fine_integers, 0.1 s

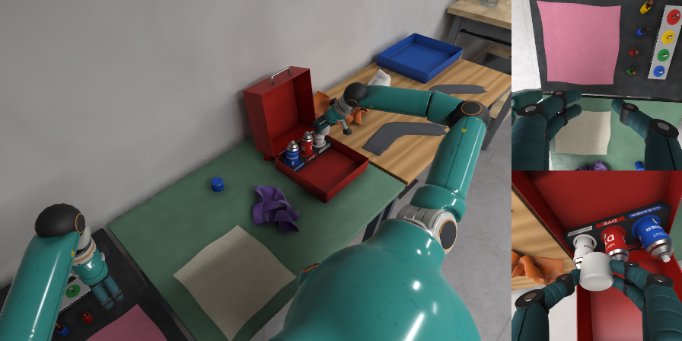R 523 -520 171, 50 -15 -85, 27 96 -1, 34, tips 0 -27 145, 12 24 146, -12 24 146. L 449 335 238, -1 0 -100, 100 0 -1, 39, tips 0 29 146, 12 -28 147, -12 -28 147. Base. Camera -44 335 948, 53 -48 -70, -69 -72 -2
52339,-52016,17109,3575,25733,-1085,3361,0,-2696,14491,1151,2365,14603,-1152,2387,14605,44932,33540,23830,-22263,-22154,108,3941,0,2866,14571,1151,-2785,14663,-1151,-2785,14663,0,0,0

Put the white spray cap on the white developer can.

55234,-54211,18065,5436,25400,-1736,1889,0,-595,13756,1152,642,14030,-1151,688,14044,44914,33534,23847,-22267,-22159,120,3982,0,2898,14577,1152,-2822,14670,-1152,-2823,14670,-5,-19,0
